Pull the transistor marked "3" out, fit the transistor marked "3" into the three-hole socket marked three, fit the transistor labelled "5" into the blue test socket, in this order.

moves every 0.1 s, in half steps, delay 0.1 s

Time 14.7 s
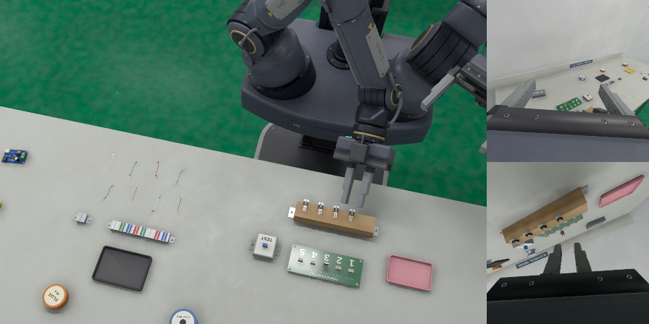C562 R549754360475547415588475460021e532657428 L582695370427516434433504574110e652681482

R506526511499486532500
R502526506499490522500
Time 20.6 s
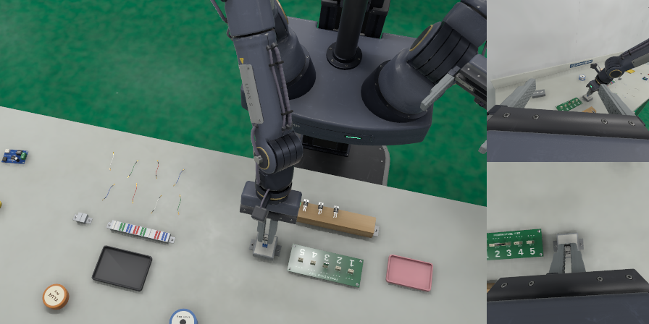C562 R504765346491592463403500524009e495655421 L582695370427516434433504574110e652681482

hold
R500500500
R500502500
hold
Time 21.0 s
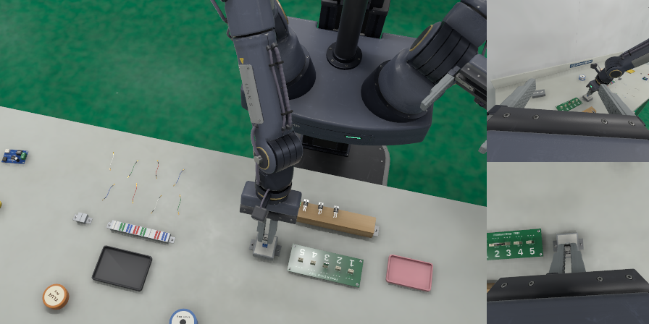C562 R504765346491592463403500524009e495655421 L582695370427516434433504574110e652681482

R499500503
R499500503
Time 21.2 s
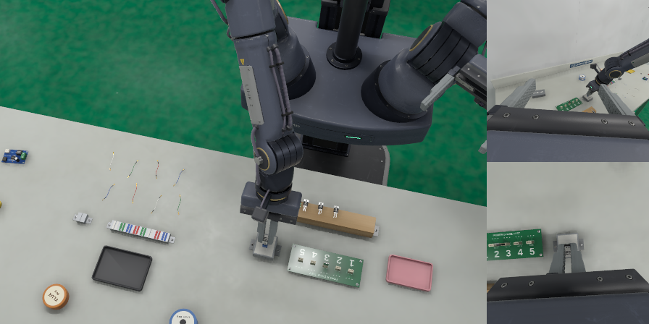C562 R504765346491592463403500524009e495655421 L582695370427516434433504574110e652681482

hold
R501502502
hold
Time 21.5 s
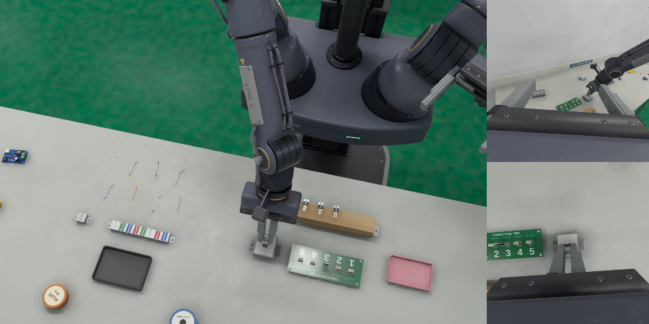C562 R504765346491592463403500524009e495655421 L582695370427516434433504574110e652681482

R499504503
R498504501
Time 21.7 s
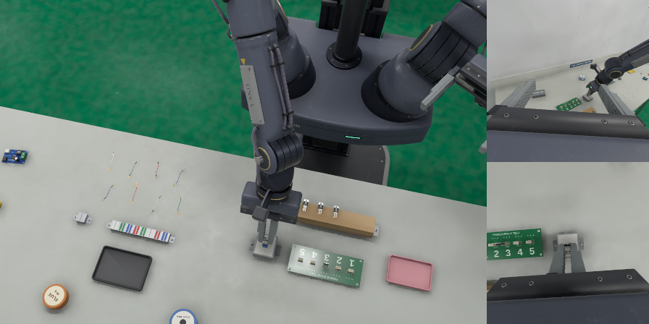C562 R505765346491592463403500524009e495655421 L582695370427516434433504574110e652681482

hold
R500502500
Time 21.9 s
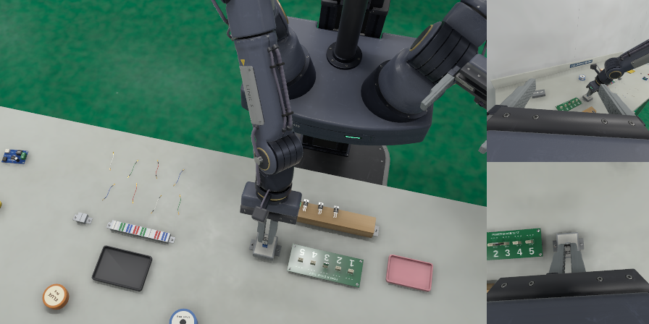C562 R504766346491592463403500524009e495655420 L582695370427516434433504574110e652681482

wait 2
R498504501
R498506501
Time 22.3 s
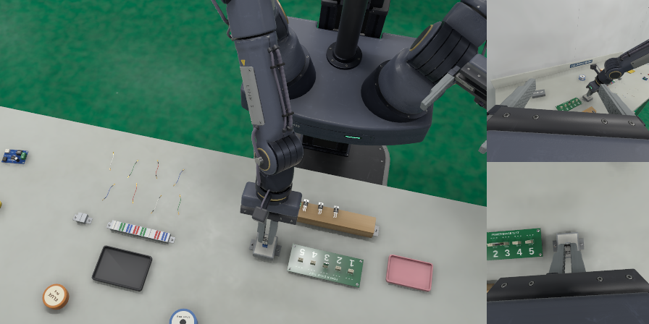C562 R505766346491592463403500524009e495655420 L582695370427516434433504574110e652681482

R498508501
R498510501
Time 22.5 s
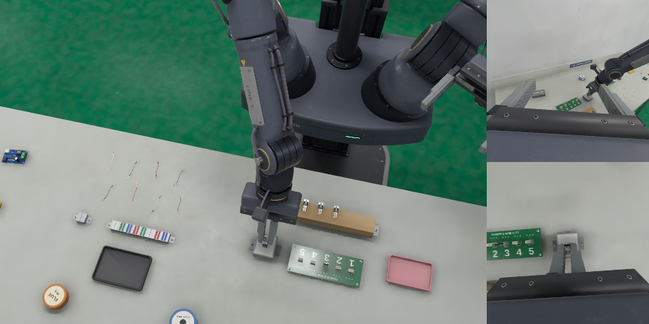C562 R505766346491592462403500524009e496655420 L582695370427516434433504574110e652681482

R498512501
R498514501
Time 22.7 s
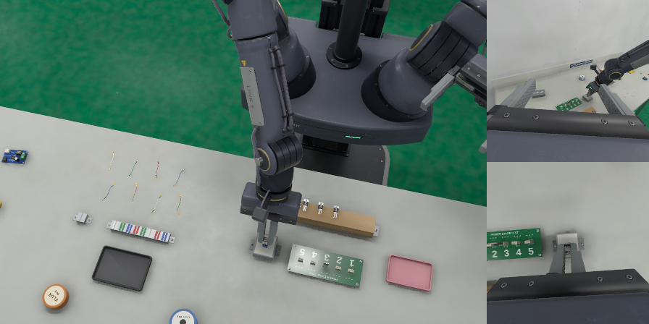C562 R505766346491592462403500524009e496655420 L582695370427516434433504574110e652681482

R498514501
R498512501
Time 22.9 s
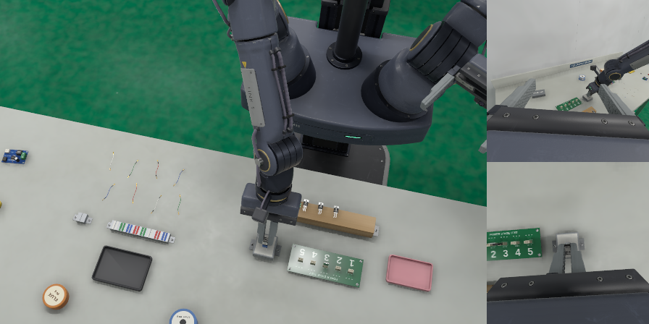C562 R505768346491592462403500524009e496655419 L582695370427516434433504574110e652681482

R500510500
hold
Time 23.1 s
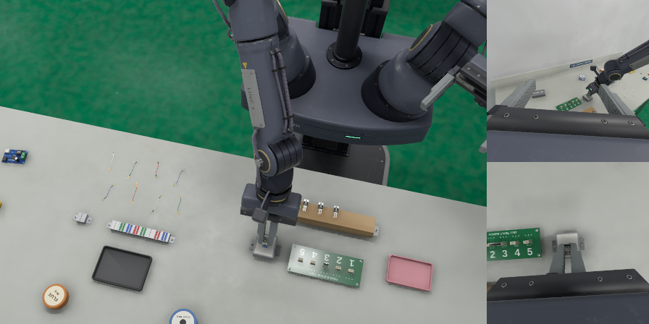C562 R504768346491592462403500524009e496656419 L582695370427516434433504574110e652681482

R500504500
R498500501
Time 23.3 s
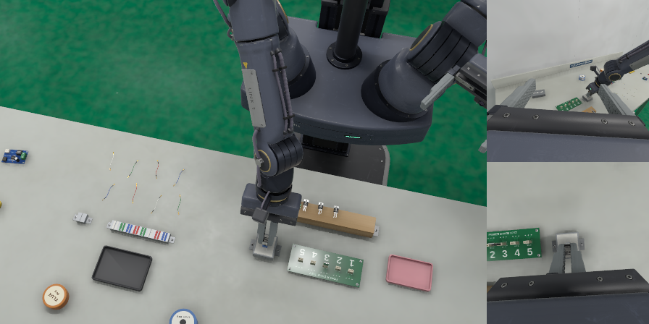C562 R504768346490592462403500524009e497656419 L582695370427516434433504574110e652681482

R498498501
hold
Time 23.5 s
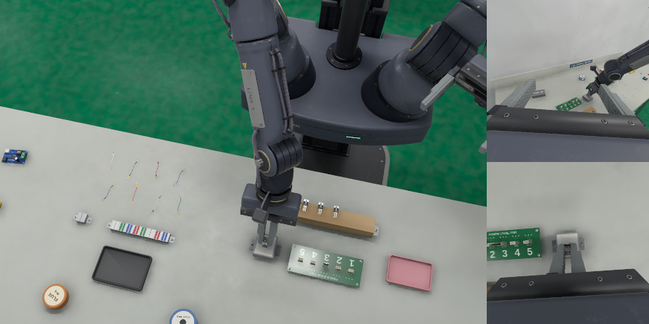C562 R504768346491592463403500524009e496656419 L582696370427516434433504574110e652681482

hold
R500498500500500500511
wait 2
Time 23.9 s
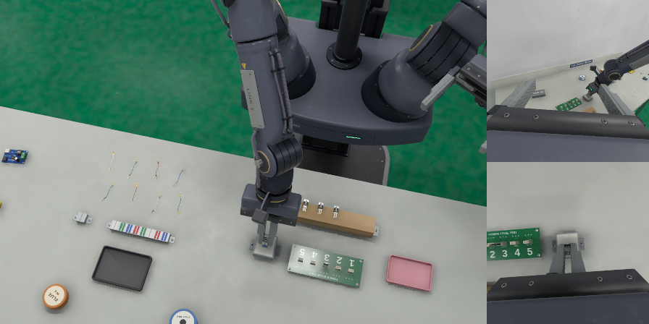C562 R504768346491592463403500524009e496656419 L582695370427516434433504574110e652681482

hold
hold
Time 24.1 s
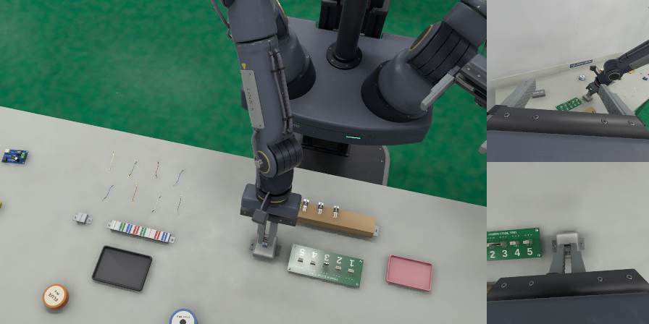C562 R505768346491592463403500524016e496656419 L582695370427516434433504574110e652681482

R499500503
R500494504
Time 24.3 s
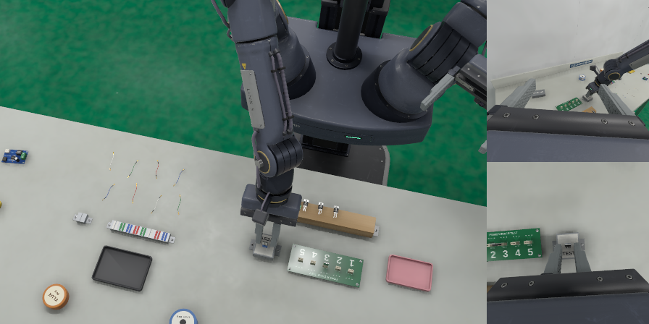C562 R505767346491592463403500524020e496656419 L582695370427516434433504574110e652681482

R500482506
R502464512500500500540
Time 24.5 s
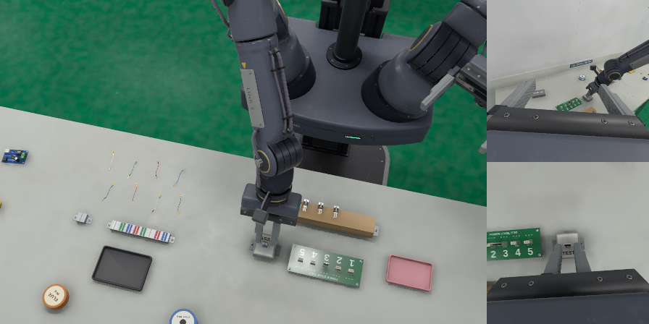C562 R505767346491592463403500524020e496655419 L582695370427516434433504574110e652681482

R503450520
R506442528
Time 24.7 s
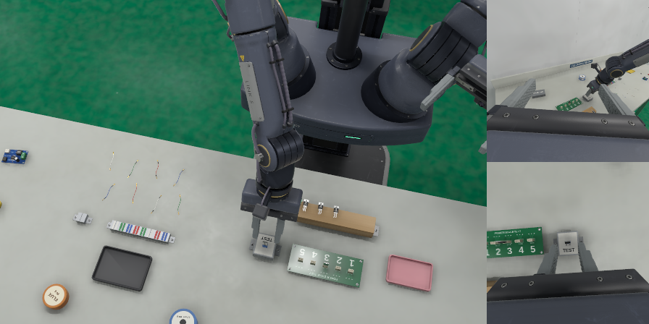C562 R505764347491592463403500524034e495654422 L582695370427516434433504574110e652681482

R506436534
R507440536
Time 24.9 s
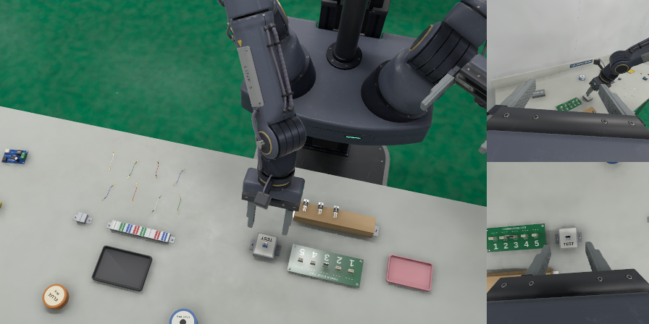C562 R506756351491592463403500524060e493652428 L582695370427516434433504574110e652681482

R508448533
R506460528
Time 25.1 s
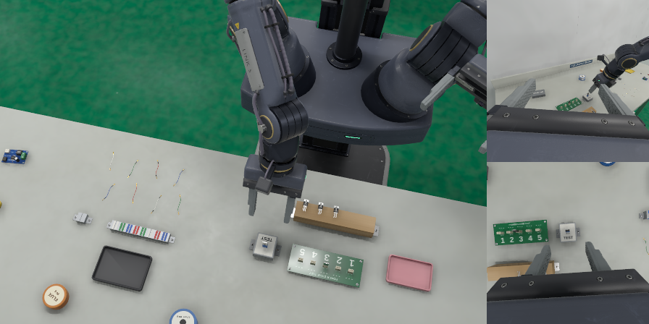C562 R506751353491592463403500524060e491649434 L582695370427516434433504574110e652681482

R504468522
R504478516
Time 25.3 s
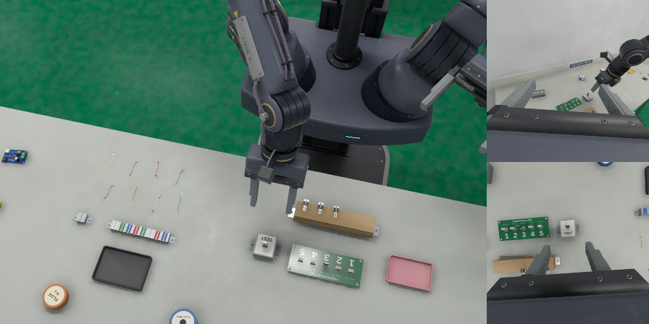C562 R507746357491592463403500524060e489648439 L582695370427516434433504574110e652681482

R501490508
hold
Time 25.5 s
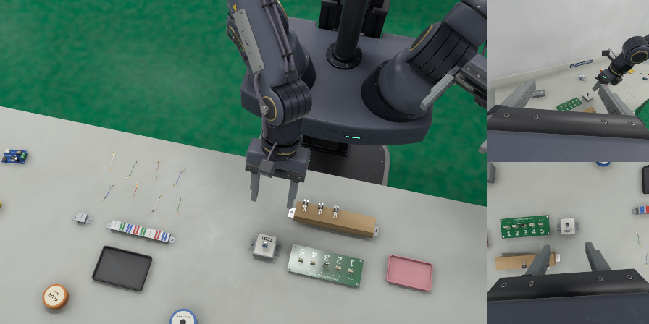C562 R508744358491592463403500524060e488648441 L582695370427516434433504574110e652681482

hold
hold
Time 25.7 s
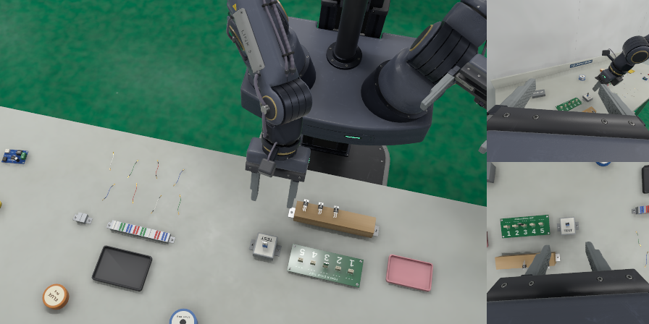C562 R508744358491592463403500524060e488648442 L582695370427516434433504574110e652681482

hold
hold
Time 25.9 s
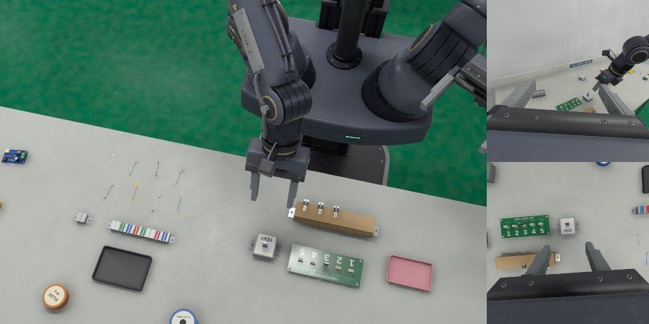C562 R508744358491592463403500524060e488648442 L582695370427516434433504574110e652681482

hold
hold
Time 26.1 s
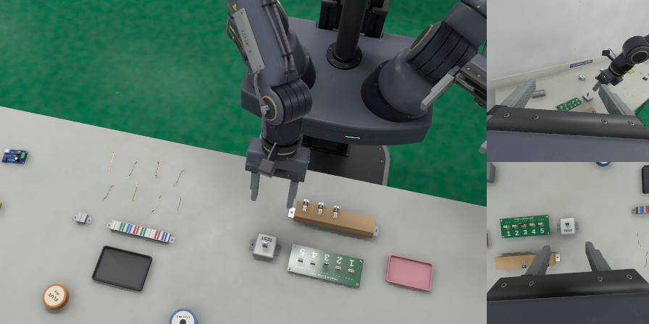C562 R508744358491592463403500524060e488648442 L582695370427516434433504574110e652681482

hold
hold
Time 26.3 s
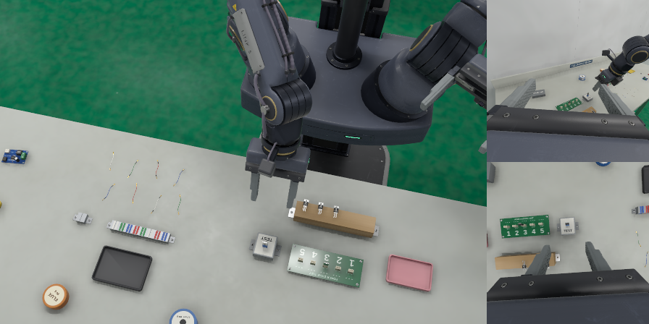C562 R508744358491592463403500524060e488648442 L582695370427516434433504574110e652681482

done
